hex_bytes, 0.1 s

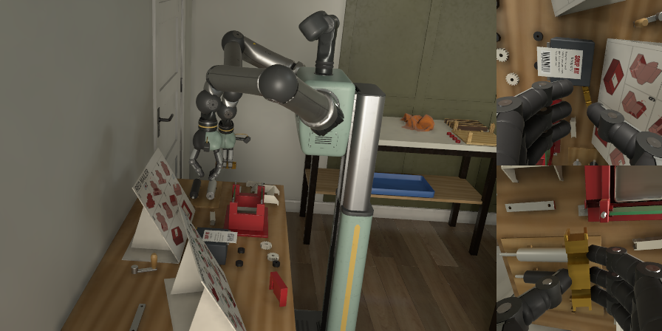R -54 704 1900, 0 97 22, -3 22 -97, 12, tips 0 -15 143, 23 15 146, 0 15 147, -23 15 147. L -100 601 1516, 0 100 1, -100 0 3, 14, tips 0 17 145, 23 -15 146, 0 -15 146, -23 -15 146. Base. Camera 909, 2 35 94, 100 -6 0

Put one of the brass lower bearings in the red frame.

800800800800800800FFF800800800800800800800800800800800800800800800800800800E2A8008008008008008008008008008008008006CB8457FA
